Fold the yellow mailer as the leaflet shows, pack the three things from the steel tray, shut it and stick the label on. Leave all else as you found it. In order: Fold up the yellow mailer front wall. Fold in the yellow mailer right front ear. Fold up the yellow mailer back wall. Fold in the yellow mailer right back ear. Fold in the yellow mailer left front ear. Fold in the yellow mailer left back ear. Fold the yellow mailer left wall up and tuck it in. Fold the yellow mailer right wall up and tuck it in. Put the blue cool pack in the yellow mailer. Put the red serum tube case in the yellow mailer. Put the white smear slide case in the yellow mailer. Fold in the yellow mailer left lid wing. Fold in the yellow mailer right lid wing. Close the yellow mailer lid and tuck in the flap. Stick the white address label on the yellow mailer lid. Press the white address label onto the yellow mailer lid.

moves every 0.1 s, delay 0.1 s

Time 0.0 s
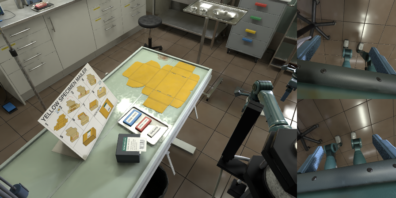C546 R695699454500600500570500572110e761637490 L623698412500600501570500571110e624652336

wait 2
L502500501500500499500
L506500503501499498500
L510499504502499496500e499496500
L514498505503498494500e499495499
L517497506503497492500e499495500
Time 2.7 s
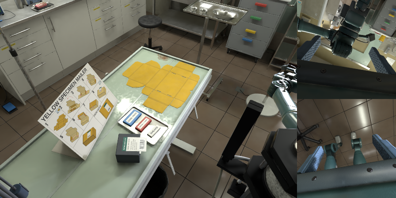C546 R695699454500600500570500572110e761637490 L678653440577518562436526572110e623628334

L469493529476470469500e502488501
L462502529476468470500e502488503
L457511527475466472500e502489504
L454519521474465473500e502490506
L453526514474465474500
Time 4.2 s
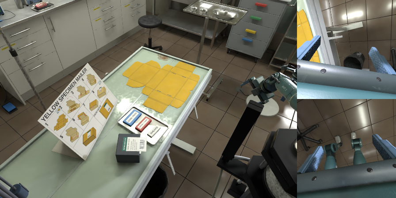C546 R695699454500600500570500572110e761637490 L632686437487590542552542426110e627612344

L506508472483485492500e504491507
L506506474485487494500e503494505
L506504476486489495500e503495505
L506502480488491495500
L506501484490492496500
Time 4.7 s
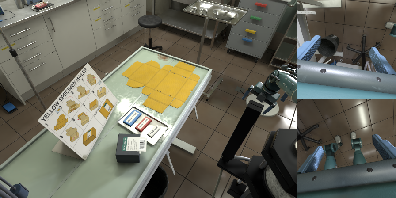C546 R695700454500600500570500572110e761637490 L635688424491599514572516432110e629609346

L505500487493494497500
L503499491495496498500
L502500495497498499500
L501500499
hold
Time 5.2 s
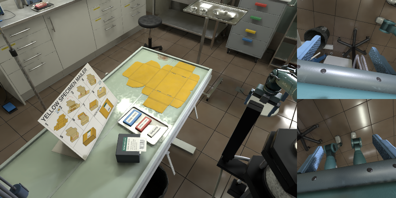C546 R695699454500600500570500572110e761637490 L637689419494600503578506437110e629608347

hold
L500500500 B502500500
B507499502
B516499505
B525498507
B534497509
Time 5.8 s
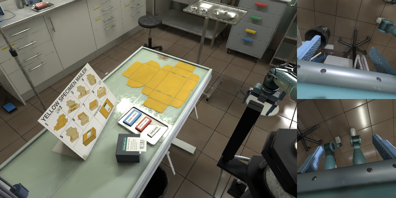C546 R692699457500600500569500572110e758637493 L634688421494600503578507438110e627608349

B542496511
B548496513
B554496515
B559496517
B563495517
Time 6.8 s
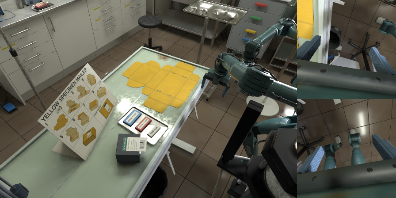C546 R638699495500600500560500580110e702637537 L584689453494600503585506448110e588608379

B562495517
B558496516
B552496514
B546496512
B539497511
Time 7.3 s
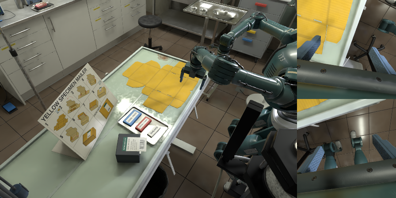C546 R606700513500600500555500584110e664637561 L555689468494600502588506453110e562608396

B531498509
B523498506
B514499504
hold
hold
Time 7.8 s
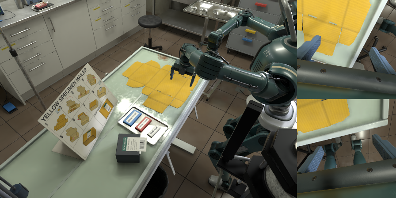C546 R595700518500600500553500585110e652637568 L546689472494600502589506455110e554608400

hold
hold
hold
hold
hold
R475503497494500505460
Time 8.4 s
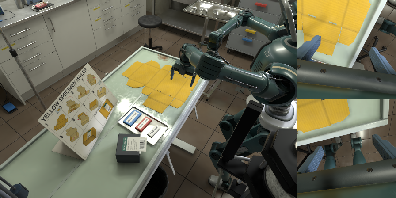C546 R596699518500600500553500585110e652637568 L546689471494600502589506455110e554608400

R450506495488501511460
R440507493486501513460
R437507493485500514460 L501502502
R435507493484500515460 L505510509
R434506493484501515460 L508521518500499500500
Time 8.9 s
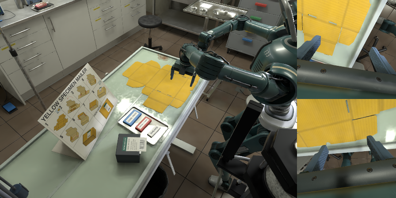C546 R572702515483596480551526582083e646644564 L546689472494600502589506455110e554608400

R434506494485501515460 L511530526
R436507494485501515460 L514535528500499500500
R444510494486501514460 L512538524e500518535
R453514495489501512460 L509539518e501518529
R471520497494501507462 L504534510e500518519
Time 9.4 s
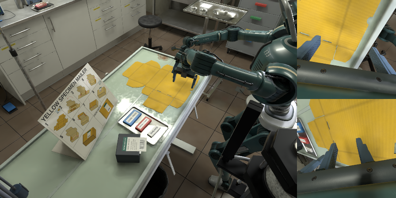C546 R538707511460579454541560568038e634657550 L552705484494600501590506457110e553616416

R489523499498501503500 L501527503500500500500e498519508
R498515500 L500515500e497515500
Le499505500
hold
R500501500
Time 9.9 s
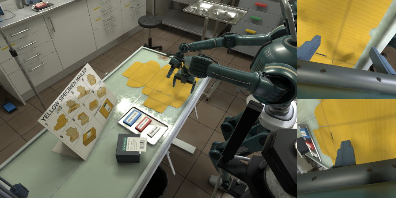C546 R530715510454574450538567564000e630663543 L553717487494600501590506457110e553624421

R499503500
R499513500
R499523500
R500528499
R499526500
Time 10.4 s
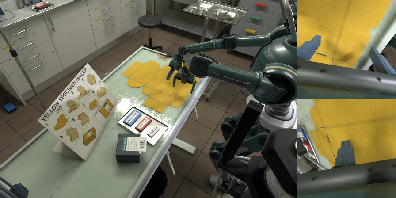C546 R530722510454574450538567564000e629667539 L553717487494600502590506457110e553624421

R497518502500500500500
R494517504
R490517506
R488517508
R490517507
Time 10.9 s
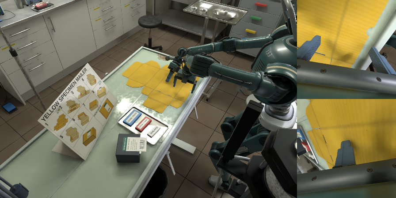C546 R529723511455572448537568563000e626666534 L554717487493600502590507457110e553624422

hold
hold
R497517502 L495507502
R499517500 L493513503
L494518503
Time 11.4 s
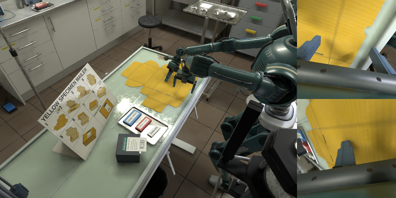C546 R528723511455572448537568563000e624665532 L554717487493600502590507457110e553625422

R499517499 L496519502500499500500e499515503
L495513502e498516498
L493505503e498512496
L491504504e500505501
L490504504501500500500e500502500
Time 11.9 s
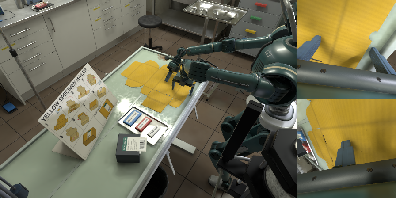C546 R528723511454572449536568563000e625666533 L552723488494600501590506457110e552632422

L491502504504500499500
L494499502507500498500
L494497502509500497500
L494496503510501496500
L494495504511502495500
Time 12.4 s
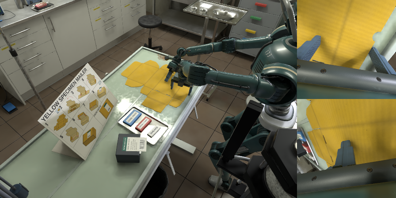C546 R528723511454572449537568563000e625666534 L551723489500599511590504457110e550634415

L493494505511503496500
L493493506510504497500
L491491507509504497500
L487485509507503497500
R500517499 L481480512504501497500
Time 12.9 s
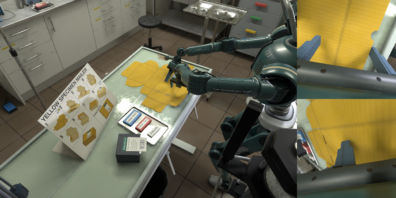C546 R527723511453572449537568563000e625666534 L550720490509596526587505451110e549636408

L475482516501500497500
R503517497501499498500 L470489519499501496500
L470504520498501495500
L473519518498501495500e507517532
L484527510498501497500
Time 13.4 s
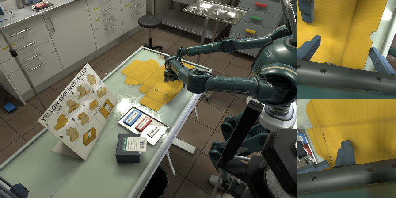C546 R526723512451572450536568564000e625666533 L541712496522595523585493447110e550639415

L490526505499500500500
L495524502
L496520502
L497517501
L497516500499500499500
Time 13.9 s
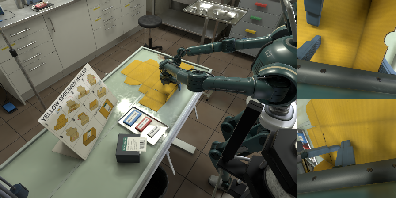C546 R526723512451572451536568564000e625666533 L538721498525595521584490447109e552646422

hold
hold
R505500496
R507484498500499495500 L498515499498500497483
R511479505499504494500 L506515494
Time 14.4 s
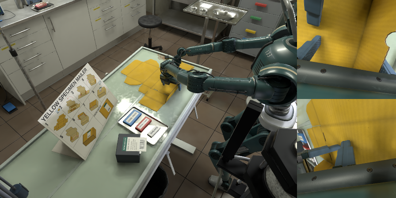C546 R527722512452573450536568564000e626666535 L537722499523595523584492447110e552646421

R519481512498510491500 L516515488
R531491516497517486500 L525514484
R540499520497522483500 L527514482495500494500e498500491
R545502523496525482500 L527514482
R546503522496525481500 L527514482
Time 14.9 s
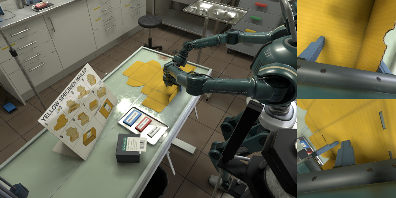C546 R541715519457580459563559550000e638661553 L542722495521595525585495447093e550643414

R545503522496525480500 L528514483
R545503522496526480500e526485520 L527514483
R545502522496525481500e525485518 L520514487
R541502520497522483500 L513514491
R524501512498514489500
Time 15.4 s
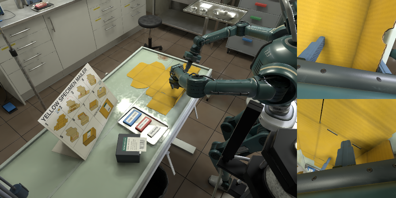C546 R566716531471591471594532507000e654653566 L551722490521595525585495448093e549641408

R507501504
hold
R499501500
R502501500500501499500 L508514494495500494487
R515501504498510495500 L506514495
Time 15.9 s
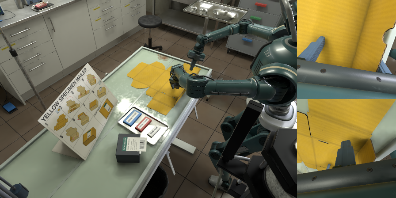C546 R573716534476593473597523495000e658652568 L551722490521595525585495448093e549641408

R529502508496519491500 L504514496
R537502504496524489500 L503515497
R537503496496524488500 L502515497
R529503486496520491500 L502515497
R518504478496515494500
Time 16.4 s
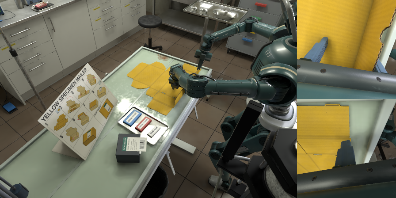C546 R589717535482595475592507462000e668650572 L550722490522595524585494448080e550642409

R499504478498509497500 L502515497
R480503484499505498500
R469502494
R465502503
R462502505
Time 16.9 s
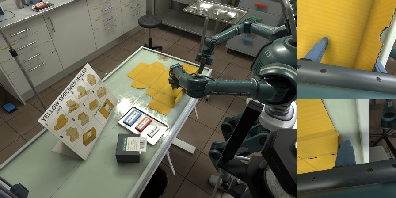C546 R586718526483595474585500447000e663651570 L550722490522595524585493448079e550642409

R460501501
R462501491
R466501480
R477501470
R489502465e483498488
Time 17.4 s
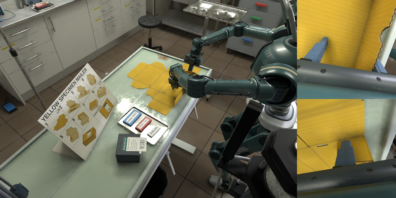C546 R567718522484595474585500447000e646653562 L550722490522595524585493448079e549642409

R500502469
R506502476
R505502487
hold
hold
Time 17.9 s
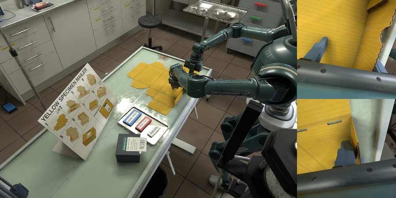C546 R566718508483595475585501447000e641653558 L550722490522595524585493448080e549641409

R487501506500500501500
R473500516502501502500
R466500530505502502500
R468500541506501502500
R478501550508499498500
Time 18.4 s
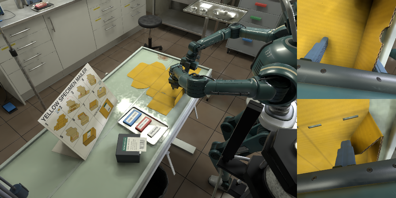C546 R556717517480596479584506446000e636652554 L550722490522595524585493448079e550641409

R489503556509497493500
R495504559509496490500
R499505558509495489500
R500504550508496490500
R500503541507497492500
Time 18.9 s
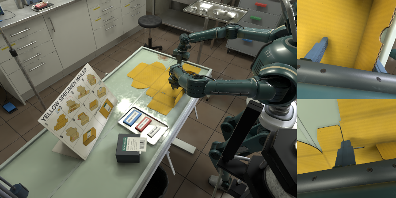C546 R552718544493600493587503452000e629650547 L550722490522595524585493448079e550641409

R500503526504498495500
R499502510502499498500
hold
R498502501
R498503501
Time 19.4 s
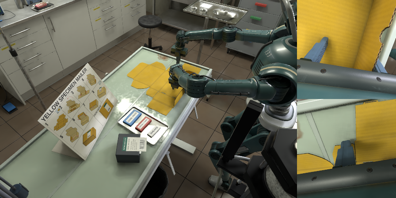C546 R552718556501600499589499455000e623649539 L550722490522595524585493448079e550641409

R499508502
R500515502
R500519502
R499520501
R497515499
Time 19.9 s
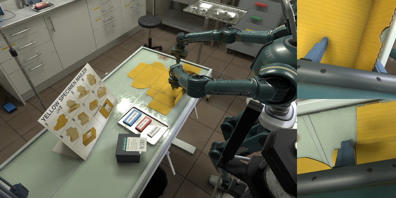C546 R552723556501600499589499455000e622652538 L550722490522595524585493448079e550642409

R495507496
R495505494
R494506492
R492505494501500501500
R494504494502500504500
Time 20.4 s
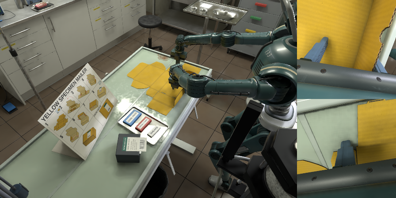C546 R552725555501600500589499454000e620654532 L550722490522595524585493448079e550642409

R497503496502500506500
R498502496502499508500
R498500496504499511500
R498499496505501515500
R497499496504504516500
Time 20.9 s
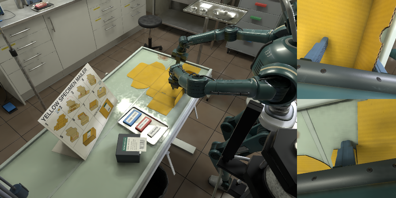C546 R551725555488599508588514455000e630652548 L550722490522595524585493448079e550642409

R497499496503506514500
R497497495501507509500
R497495494499506505500
R495489492498504502500
R493483489
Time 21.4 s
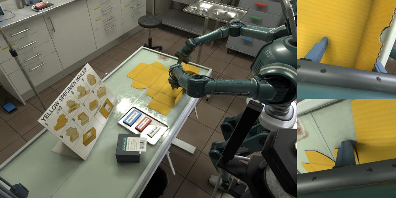C546 R551722554469594517577535447000e638649557 L550722490522595524585493448079e549641409

R489479483499498500500
R484479476499496500500
R479486468497496500500
R475497463495497502500
R472513463489498505500
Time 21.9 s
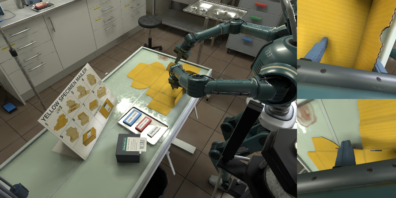C546 R545709546468593516577536448000e633643553 L550722490522595523585493448080e550642409

R472528468484498507500
R480538480485499504500
R484528483487499502500
R490519487491499500500
R493517492494498498500
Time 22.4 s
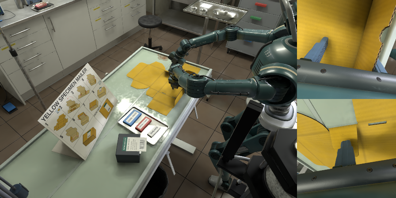C546 R535719532460592494576530442000e629653547 L550722490522595524585493448079e549642409

R496511497
R498505499499500499500
hold
hold
R498497500500500499540
